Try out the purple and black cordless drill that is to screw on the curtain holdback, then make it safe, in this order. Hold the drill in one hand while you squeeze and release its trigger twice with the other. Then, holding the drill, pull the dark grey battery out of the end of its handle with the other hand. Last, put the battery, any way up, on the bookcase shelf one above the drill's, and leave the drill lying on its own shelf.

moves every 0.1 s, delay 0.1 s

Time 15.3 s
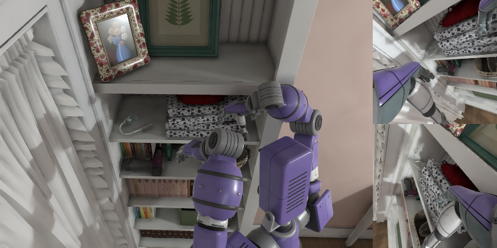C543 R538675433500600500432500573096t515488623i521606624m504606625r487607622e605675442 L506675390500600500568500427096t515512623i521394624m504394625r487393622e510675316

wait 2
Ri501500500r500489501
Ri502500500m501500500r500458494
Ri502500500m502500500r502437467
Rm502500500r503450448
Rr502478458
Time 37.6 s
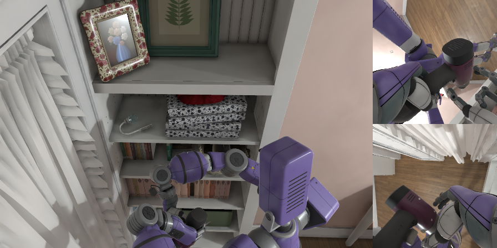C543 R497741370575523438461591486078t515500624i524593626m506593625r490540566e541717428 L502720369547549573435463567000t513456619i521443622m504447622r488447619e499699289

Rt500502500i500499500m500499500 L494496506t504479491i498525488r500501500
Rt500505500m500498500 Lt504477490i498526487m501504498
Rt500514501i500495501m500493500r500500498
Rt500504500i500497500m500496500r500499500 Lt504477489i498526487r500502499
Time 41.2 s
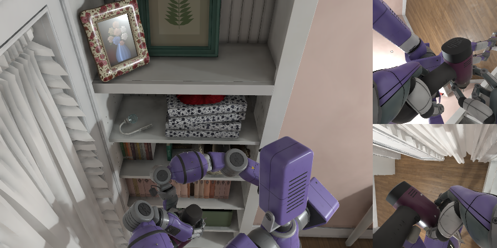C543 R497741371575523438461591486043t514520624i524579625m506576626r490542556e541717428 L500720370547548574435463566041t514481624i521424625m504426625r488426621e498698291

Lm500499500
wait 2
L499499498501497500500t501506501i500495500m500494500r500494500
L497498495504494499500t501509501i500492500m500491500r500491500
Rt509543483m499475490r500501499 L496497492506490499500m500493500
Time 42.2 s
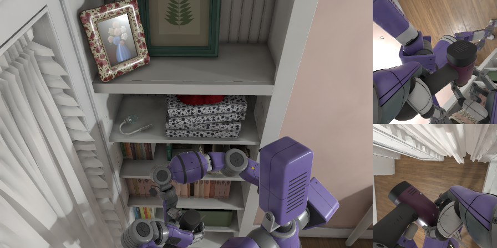C543 R497741370575523438461591486042t518520624i523579626m505574625r490543555e541717428 L497718366529536589421456544058t515490625i521417626m504417625r487416621e505710277

L500500493508484499500
L501500493508484499500
Rt500542483 L502501494509485499500
Rt496542483 L502501495509485499500
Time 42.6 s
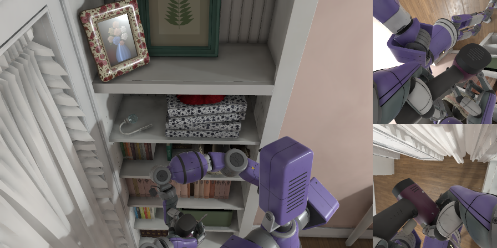C543 R497741370575523438461591487042t523520624i521580625m505573625r490543555e541717427 L496718364507522597413454517058t515490625i521417626m504417625r487416621e518715269

L502501496509485499500
Rt495542484 L503502496509485499500e534516488
L504502497509485498500e530523489
Rt495542483i501471493 L504502499509484498500e526528490
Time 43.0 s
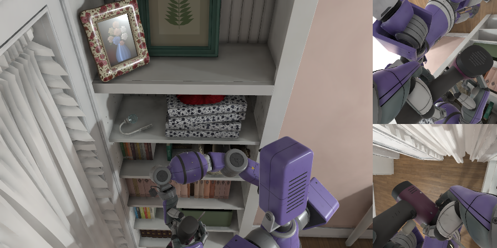C543 R497741370575523438461591487042t521520624i521580625m504573625r490543555e541717428 L496718362485509599411456491058t515490625i521417626m504417625r487416621e532722264

L503501500509485499500t499499499e524529491
Rt495542483 L503501500507487499500e518526494
L502501500505490499500e512523496
L501500500503495500500
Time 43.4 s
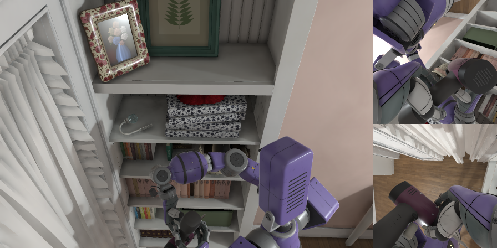C543 R497741370575523438461591487042t515520624i523580626m505575625r490543555e541717427 L496718362465497594415460467057t515490624i521417626m504417625r487416621e540734261

Rt501541484i498472493m500475491 Lt500500501
hold
L501500500
L501500500500499500500r500502500
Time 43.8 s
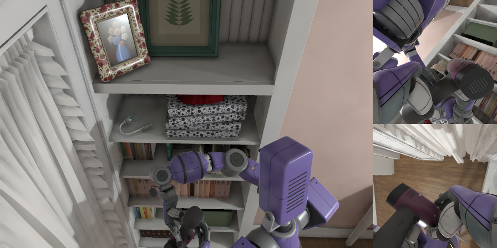C543 R497741370575523438461591487042t512521624i523580626m505576626r490543555e541717428 L496718362462496593415461464058t514490625i521417626m504417625r487416621e541735261

L502501499501497500500t501492500i500504500m500502500e505507499
L503503498502495500500t501499500i500502500r500502500e509513499
L504503498502494501500t501494500i500504500m500502500r500503500
L504502498502494501500t501480496i499512498m500508499e512514500
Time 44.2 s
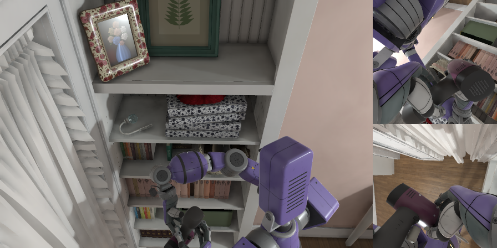C543 R497741370575523438461591487042t512521624i523580626m505576626r490543555e541717428 L497719361457494590418461458052t515486625i521420626m504418625r487418621e545739260

Rt505540484m500474490 L502501499502496500500t500496500i500503500m500502500
Lt500504500i500497500
Lt500508500
Lt500502500i500503500m500503500r500503500
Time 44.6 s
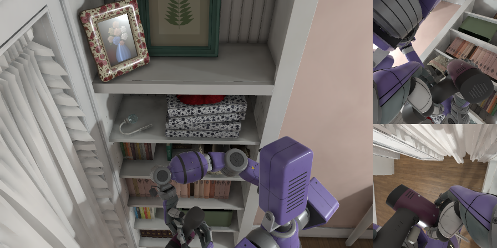C543 R497741370575523438461591487042t513521624i523580626m505576625r490543555e541717428 L497719361453492588420462454047t515484625i521422625m504421625r487420621e546742260

L501500500t499500500m500505500r500505500
Lt500499500i500505500m500505500r500505500
Li500505500m500505500r500505500
Li500505500m500505500r500505500
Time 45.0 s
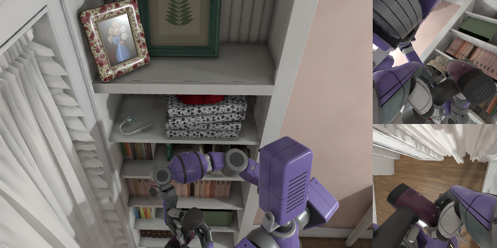C543 R497741370575523438461591487042t513520624i523580626m505576625r490543555e541717428 L497719361453492588420462454044t515486624i521426625m504426625r487425621e546742260

Li500505500m500505500r500505500
Li500505500m500505500r500505500
Li500499500m500505500r500499500
Li500499500m500505500
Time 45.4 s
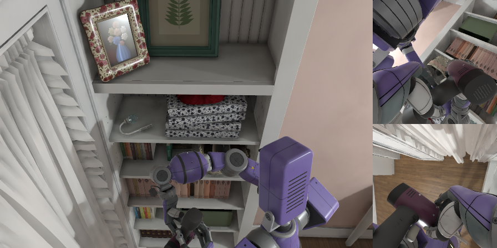C543 R497741370575523438461591487042t514520624i523580626m505576625r490543555e541717428 L497719361453492588420462454040t515487624i521431626m504432625r487430622e546742260

Lt500489499i500506499m500502499r500501500
Lt502471494i499516496m500506497r500503499
Lt504456486i499524492m500511495r500506499
Lt504453483i499526490m501514494r501506498
Lt504454482i499528489m501516494
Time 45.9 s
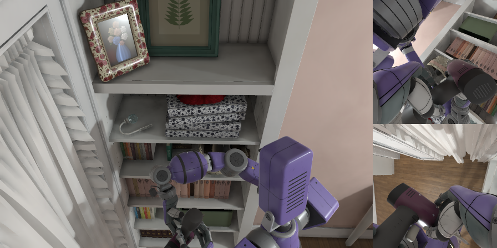C543 R497741370575523438461591487042t514520624i523580626m505576625r490543555e541717428 L497719361453492588420462454036t516483624i521432625m504433625r487430621e546742260

Lr501506499
Lr500506499
hold
R500498500 L501498500
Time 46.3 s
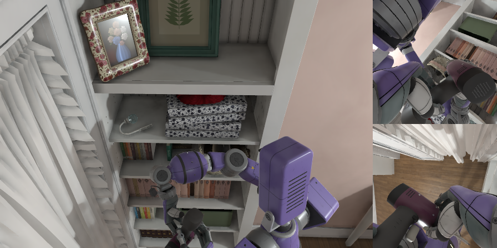C543 R497741370575523438461591487042t514520624i523580626m505575625r490543555e541717428 L497719361453492588420462454035t515483624i517432625m504433625r487430621e546742260

R501493498497500499500 L501492500498501499500e492497500
R502487497494501498500 L501485501495501497500e483492500
R503482496492501497500 L501478501493500495500e478485500
R504477495490501496500 L501473502492500494500e475478501
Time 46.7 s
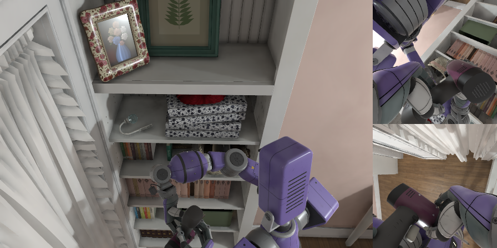C543 R498736369576516436464591481042t514520624i523580626m505575625r490543555e541717428 L497714361453500588418461457035t515483624i517432625m504433625r487430621e540738260

R504474494489501495500 L501471502491501494500e472475504
R504475494489500494500 L500472502491501494500e472475507
R503479495491500495500 L500477502493501495500e481478507
R503484496493501497500 L501483501496501497500t502464490i502523493m500512496r500505499e491482505
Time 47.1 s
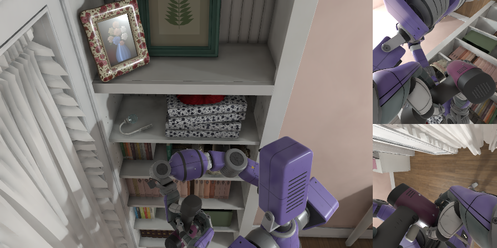C543 R500726367576501435471591469042t514520624i523580626m505576625r490543555e541717428 L497703362455516588415462463035t515483624i517433625m504433625r487430621e530726263

R502490498 L502491500498500498500t501487498i501507498m500504499r500502500e496490502
L502497500t500501500i500499500m500499500r500499500e499498500
L500500500i499498500r500498500e500501500
R500499500 Lt500500499i499498500m501498500r500497500e500501500
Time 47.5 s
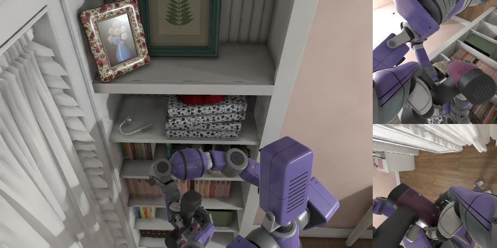C543 R500724366576499434472590466042t514520624i523580626m505576625r490543555e541717428 L497701362455519587414463464040t515487624i517431625m503432625r487429622e529723264

Lt500500499i499498500m500497500r500497500
Lt500503500i500494500m500492500r500495500
Li501492500m500491500r500494500
Lt500501501
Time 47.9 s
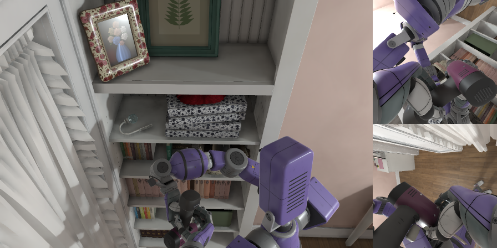C543 R500724366575498434472590466042t514520624i523580626m505576625r490543555e541717428 L498701362455518588414463464049t515489624i517425625m504424625r487424622e529724263

Lt500497500i503497500
Lt500496500i503499500
R501498500499500501500 L501500497502496500500e503509498
L501500495504493500500t500499500i501503500m500503500r501503500e505516496
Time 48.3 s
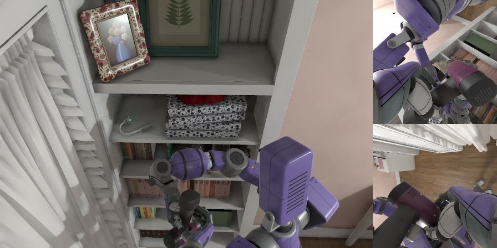C543 R500724366575498434472590466042t514520624i523580626m505576625r490543555e541717429 L497701361453517587415464462050t515487624i520422625m504421625r487422622e529725263

L501500496504495500500i501505500m500505500r501505500e504512497
Lm500505500r500505500e502504498
Li500505500m500505500r500505500
Li500505500m500505500r500499500
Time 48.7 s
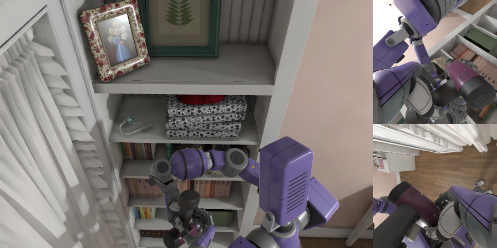C543 R500724366575498434472590466042t514520624i523580626m505576625r490543555e541717428 L497700360449514585417465457044t515486624i521427625m504427625r487426622e530728262

Li500505500m500505500r500499500
Li500505500m500505500
Li499500500m500505500
Lt501490499i500505499m500502499r500501500
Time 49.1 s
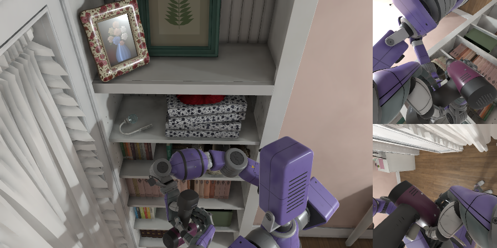C543 R500724366575498434472590466042t515520624i523580626m505576625r490543555e541717428 L497701360450514585417465457040t515487624i521431626m504432626r488425622e530728262

Lt502472495i499514496m500506497r500504499
Lt504457487i499523492m501511495r500506499
Lt505455483i499526490m501514494r500506499
Lt505454482i499528489m501517494r500506499
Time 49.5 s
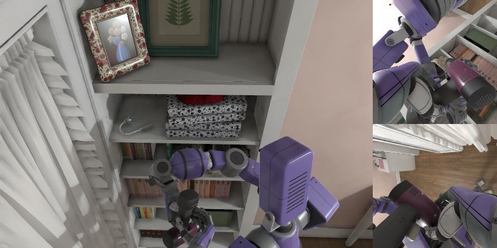C543 R500724366575498434472590466042t515520624i523580626m505576625r490543555e541717429 L497700360449514585417465457035t515482624i520432625m504432625r487428621e530728262

Li500529489r501506499
Lr501507499
Li499528489
hold
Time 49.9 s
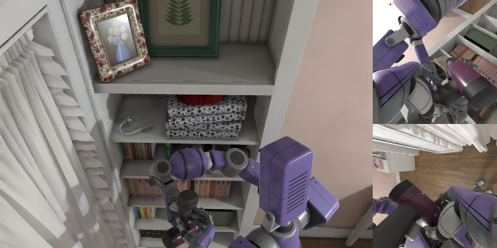C543 R500724366575498434472590466042t515521624i523580625m505576626r490543555e541717428 L497700360449514585417465456034t517484625i528434625m505434625r488430621e530728262

L501500499499500500500t501463489i493521492m499510496r500504499
L501500500t502487498i504509498m500504499r500502500
Lt502501500i510500500m501500500r501500500
Lt501501500i507499500m501499500r500499500
